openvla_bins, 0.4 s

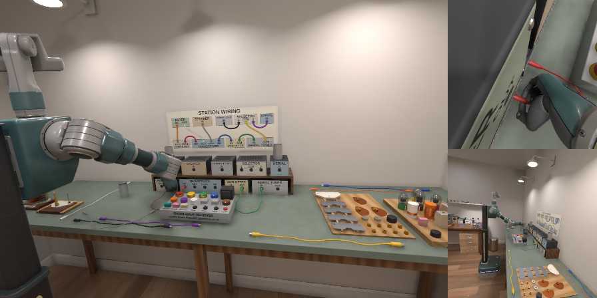R -342 250 1320, -35 70 62, 87 48 -5, 2, tips 16 35 105, 18 59 109, 7 45 63, -10 43 56, -22 42 51. Base. Camera 529, -6 -98 -21

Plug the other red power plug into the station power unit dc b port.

128 129 128 128 128 128 37 129 120 129 127 134 127 128 128 133 128 127 130 128 127 130 128 128 128
